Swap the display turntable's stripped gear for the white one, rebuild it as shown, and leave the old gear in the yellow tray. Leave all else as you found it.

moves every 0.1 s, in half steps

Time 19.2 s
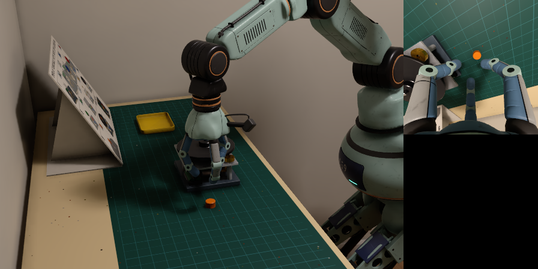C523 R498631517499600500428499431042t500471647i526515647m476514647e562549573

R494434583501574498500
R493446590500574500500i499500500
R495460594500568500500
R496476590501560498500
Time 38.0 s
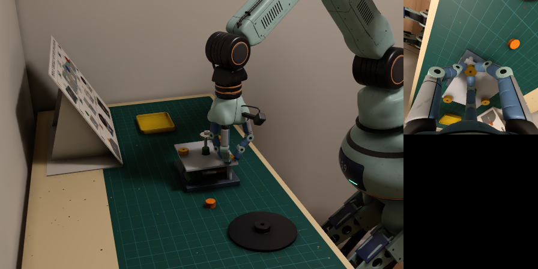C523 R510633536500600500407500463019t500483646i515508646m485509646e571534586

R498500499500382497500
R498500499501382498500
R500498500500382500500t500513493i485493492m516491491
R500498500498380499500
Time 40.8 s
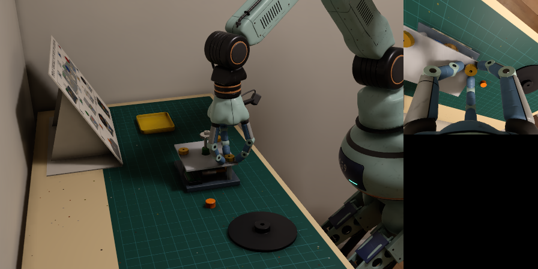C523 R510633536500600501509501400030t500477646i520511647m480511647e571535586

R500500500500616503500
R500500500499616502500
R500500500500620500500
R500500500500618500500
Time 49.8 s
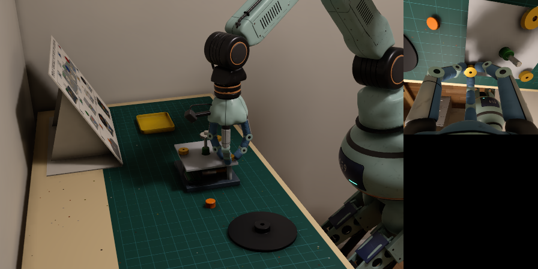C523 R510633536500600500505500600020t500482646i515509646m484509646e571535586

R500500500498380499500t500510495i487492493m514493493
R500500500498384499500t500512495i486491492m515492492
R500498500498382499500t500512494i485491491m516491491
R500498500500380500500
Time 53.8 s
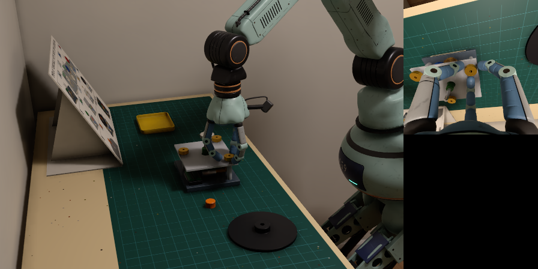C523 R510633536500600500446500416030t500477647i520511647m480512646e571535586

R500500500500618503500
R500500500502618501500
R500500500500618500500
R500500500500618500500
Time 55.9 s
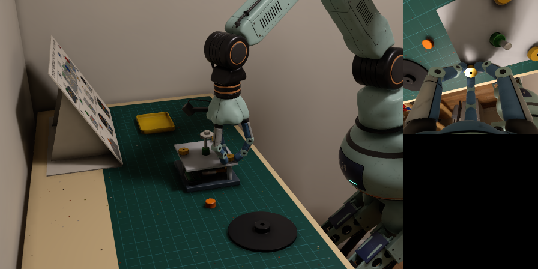C523 R510633536500600500554500584020t500483647i515508646m483510646e571535586

R503498500500412500500t500510496i487495494
R503498500500392500500t500512495i486493493m514492493
R502498501501388498500t500513494i485491492m516493492
R500500500500388497500i485490491m517494492
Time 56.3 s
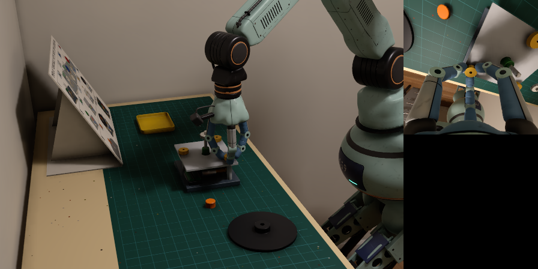C523 R510633536500600501477499597019t500483647i514510646m483508646e571534586

R500500500498388499500i485489491
R500498503498390499500
R500498503500390500500
R499498502500388500500
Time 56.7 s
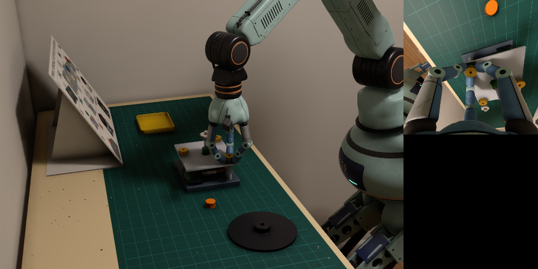C523 R510633536499600500413499549019t500483647i514509646m484508646e571534586

R499498502500390497500
R499498502500388497500
R499498502500390500500
R499498502500388500500
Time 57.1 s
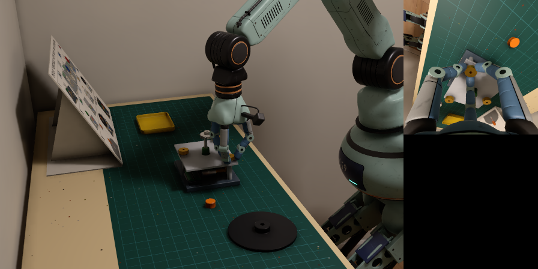C523 R510633536500600500406500467019t500483647i515509646m484508646e571534586

R497498500498390499500
R497498500498390499500i485489491m517495492
R497500500500388500500
R498500499500390500500
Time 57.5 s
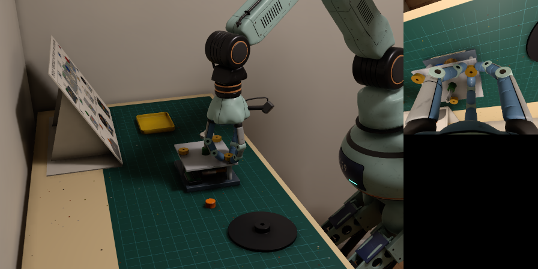C523 R510633536500600500462500408019t500483647i516508646m485510646e571534586

R498500499501388498500
R500500500500390497500m514492492
R500500500498390499500
R500500500498388499500
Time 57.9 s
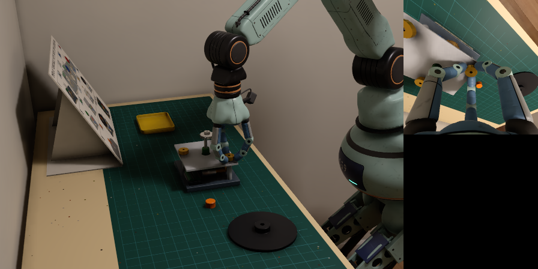C523 R510633536500600500543500410019t500483647i516508646m485510646e571534586

R500500500500398500500
R500498500500438500500
R500496500500478500500
R500496500i483491490
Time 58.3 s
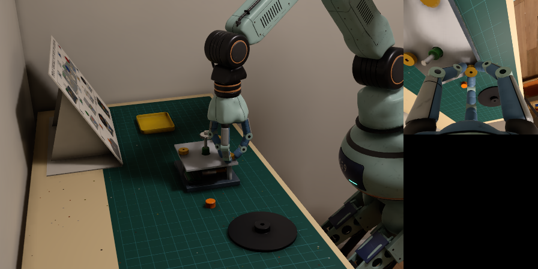C523 R510633536500600500574500432019t500483647i516508646m485510646e571534586

R500496500500500500500
hold
hold
hold
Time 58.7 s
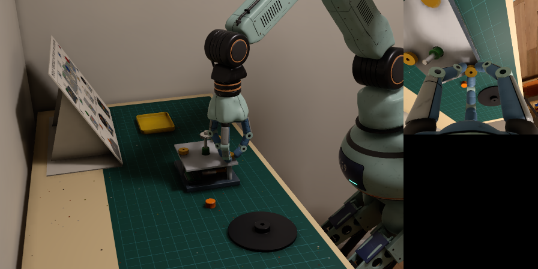C523 R510632536500600500574500433019t500483647i515509646m485510646e571534586

R500482497500502500500
R501466493500506500500
R503470477500512500500
R504488460500518500500
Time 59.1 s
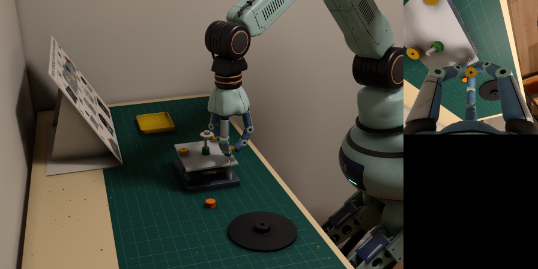C523 R510627533500600500569500428019t500483647i515509646m485510646e572534586

R505518440500526500500
R507546428500534500500
R507566431500536500500
R505574440500536500500
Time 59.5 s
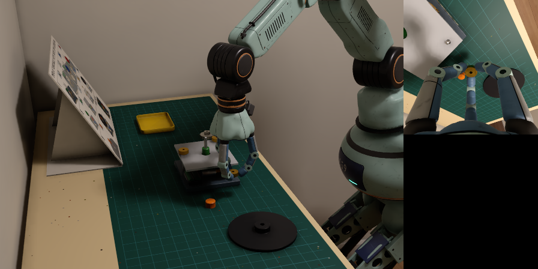C523 R511637518500600501549500413019t500483647i515509646m485510646e568541576

R504566460499528502500
R503550477499518502500
R502534491
R500522497
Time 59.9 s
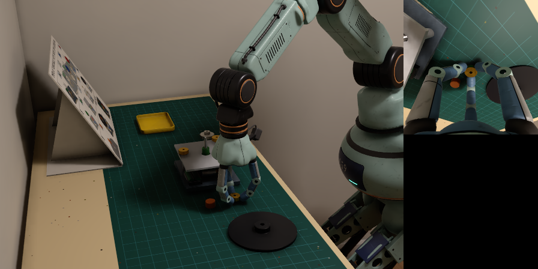C523 R512648514500600501539500408019t500483647i515509646m485510646e565548571

R502516501
R499510502t500510495i488492493m511494494
Rt500503499i496497498m504498498
R500506500500502500500t500498500i501500500m499500500
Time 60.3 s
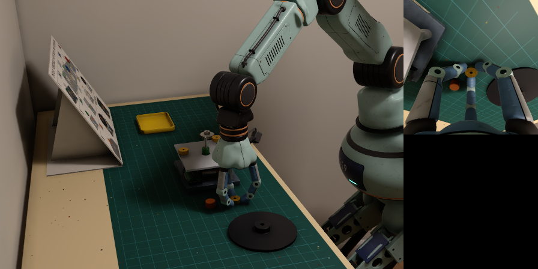C523 R512649514500600500539500408020t500483646i516509646m484510646e565548570

Rt500496500i503501500m498501500
Rt500495500i504502500m497502500
hold
Rm497502501
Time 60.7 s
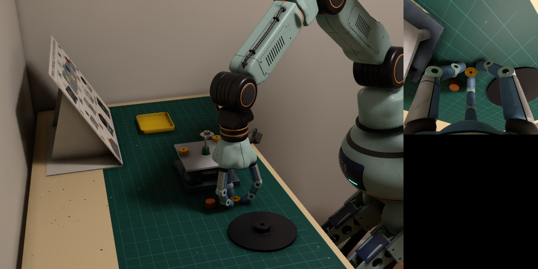C523 R512649514500600500538500407024t500481645i518510645m483511645e565548570

Rt500497501m497502501
Rt500496501i503502501
Rt500496502m496502502
Rt500496502i503502502
Rt500496502i503502502m496503502
Rm496503501
R499502502t500496502i503502501m496503501
R499482502500510500500
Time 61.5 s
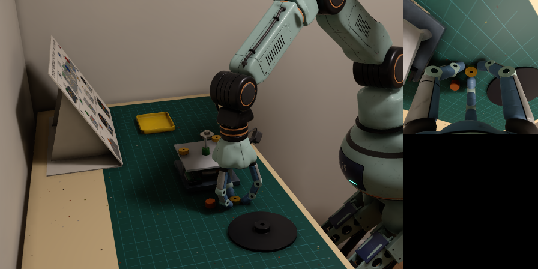C523 R512648514500600500537500407031t500477647i520512647m479513646e565548570

R499460502500528500500t500493501i505502501m495503501
R497444510500560500500t500497499i502501500m500499500
R496444520502588501500t500500499i501500500
R494448529502602501500i499500500
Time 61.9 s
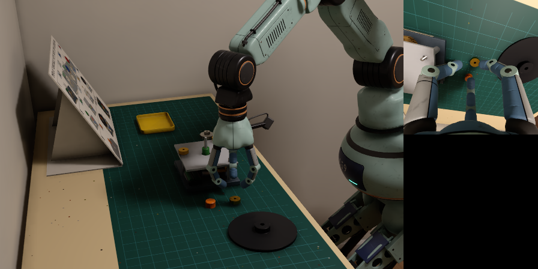C523 R511637517500600500487500401036t500474647i523513647m478513647e567544574

R493456533500602500500
R495462537500604500500
R494468539502602501500
R493470541502604501500
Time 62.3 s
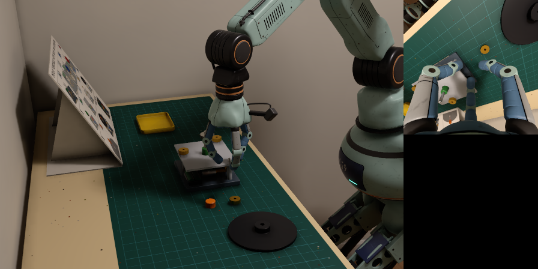C523 R510629525500600500420500440035t500475647i522513647m478513646e570538580

R491474539500604500500
R493478541500602500500
R491478542502604501500
R493480541502602501500
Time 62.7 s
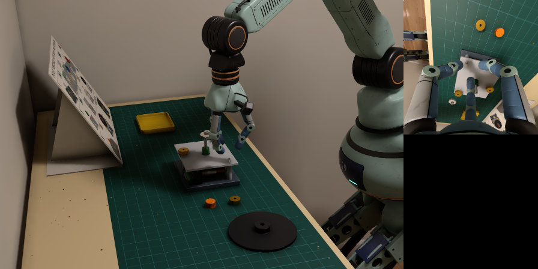C523 R508624534500600500401500514035t500475647i522513647m478513646e572534585

R493482543500606500500
R493484543500604500500
R492484545502602501500
R490486546502606501500
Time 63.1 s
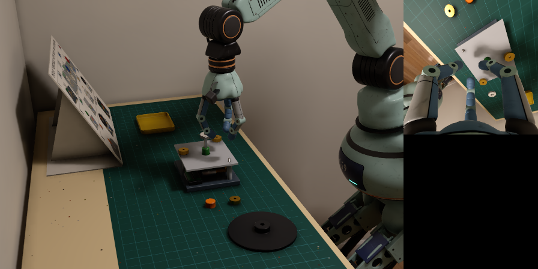C523 R507620544500600500440500580035t500475647i522513647m478513646e574531591

R492488548502606501500
R492490548502602501500
R491490549502602501500
R491494555500602500500
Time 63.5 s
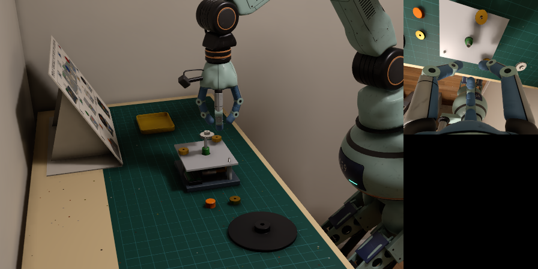C523 R505618555500600500515500599035t500475647i522513647m478513646e576528596

R490498556500600500500
R492510551503592500500
R493516541503576500500
R495512522502542501500
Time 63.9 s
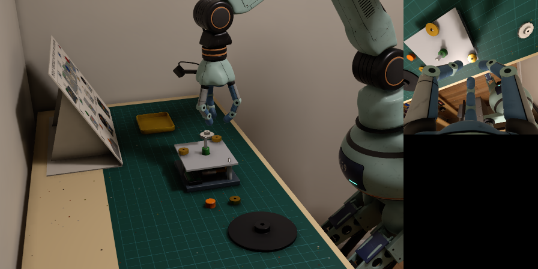C523 R504620565500600500570500572035t500475647i522513647m478513646e577527599

R499504507502516501500
hold
R500500500
R498504499500498500500
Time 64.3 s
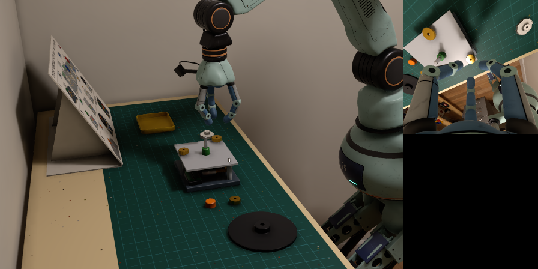C523 R504620565500600501572500569035t500475647i522513647m478513646e577527600

R500520500
R500536500
R500544500
R500544500
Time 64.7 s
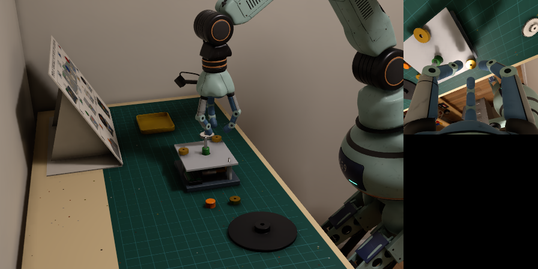C523 R503628565500600501572499570035t500475647i522513647m478513646e575528599

R502534501
R502524501t500506500i495497500m504498500
R500514500
R500510500t500506500i495497500m504497500
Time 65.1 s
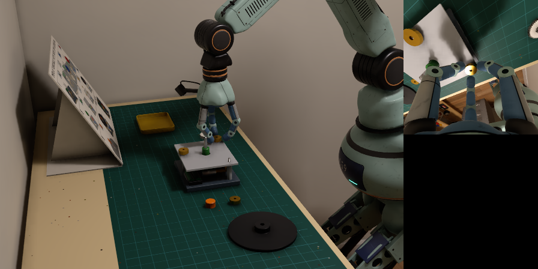C523 R504633565500600501572500570028t500479647i519511647m481511647e573529598

Rt500506500i495497500m504497500
Rt500503500i495497500m504497500
R500500500t500500499i499499499m504498500
Rt500507497i492495496m506497497
Rt500517492i480488488m517490490
Rt500525487i471483480m526485481
